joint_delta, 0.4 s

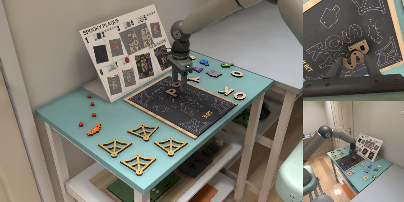R joints 14 46 21 86 -19 52 -55, 633 -5 860, 0 0 -100, 93 -38 0, 53. Torso joints 492. Base. Camera -42 883 1537, 56 -61 -56, -74 -67 -1

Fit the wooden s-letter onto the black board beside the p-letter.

R442546496447492502534492
